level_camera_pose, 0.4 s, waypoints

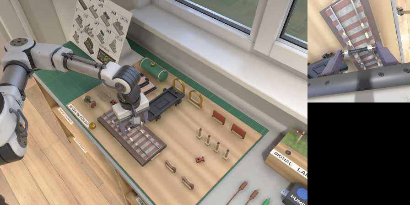R -105 726 529, -1 100 0, -87 -1 -50, 75. Base. Camera 817, -4 75 66, 100 5 0
R474681382499600500413499450075 B500500500

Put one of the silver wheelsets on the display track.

R477686378500600500426500433072
